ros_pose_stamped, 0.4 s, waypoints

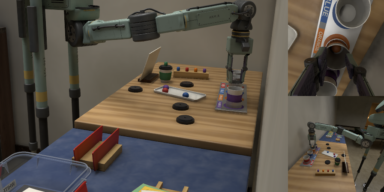R 843 11 93, 0 0 -100, 94 34 0, 34. Base. Camera 917 -1405 445, -28 91 -30, 95 30 3
pose: {position: {x: 0.8431, y: 0.0111, z: 0.0928}, orientation: {x: -0.574, y: -0.819, z: 0.002, w: 0.000}}
gripper: {position: 0.0344}
base: {forward: 0.0000, left: 0.0000, turn_left: 0.000}

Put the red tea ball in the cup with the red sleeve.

pose: {position: {x: 0.8088, y: 0.0109, z: 0.1074}, orientation: {x: -0.530, y: -0.848, z: -0.001, w: 0.002}}
gripper: {position: 0.0314}
base: {forward: -0.0001, left: -0.0001, turn_left: 0.000}
